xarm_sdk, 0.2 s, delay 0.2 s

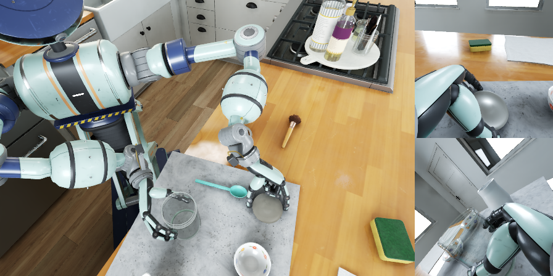R 543 213 974, 55 80 -24, 82 -57 0, 77, tips 15 2 125, 21 93 126, 4 94 125, -12 92 122. L 571 451 930, 51 -21 -83, -38 -93 1, 56, tips 15 1 124, 15 -95 125, 7 -45 64, -10 -42 58. Camera 770 257 1550, -61 13 -78, 28 96 -6
right.set_servo_cartesian([542.7, 213.4, 974.2, 179.8, -75.9, 55.3])
right.set_gripper_position(682)
right.move_thumb(15.3, 1.6, 124.8)
right.move_index(21.4, 93.2, 125.7)
right.move_middle(4.2, 94.2, 125.4)
right.move_ring(-12.3, 92.2, 121.8)
left.set_servo_cartesian([570.9, 451.1, 929.6, 179.6, -33.6, -22.0])
left.set_gripper_position(497)
left.move_thumb(14.9, 1.4, 124.1)
left.move_index(15.0, -94.7, 125.4)
left.move_middle(6.7, -44.7, 64.4)
left.move_ring(-9.8, -42.3, 57.8)

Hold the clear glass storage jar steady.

right.set_servo_cartesian([542.7, 213.3, 974.3, 179.8, -76.0, 55.3])
right.set_gripper_position(549)
right.move_thumb(16.3, 35.4, 121.7)
right.move_index(20.0, 76.4, 126.8)
right.move_middle(3.8, 84.6, 125.3)
right.move_ring(-12.7, 86.6, 121.4)
left.set_servo_cartesian([553.9, 451.5, 962.2, 178.4, -31.8, -18.9])
left.set_gripper_position(591)
left.move_thumb(14.8, 11.4, 123.1)
left.move_index(14.9, -105.0, 123.4)
left.move_middle(6.7, -43.7, 69.4)
left.move_ring(-9.8, -41.3, 62.8)
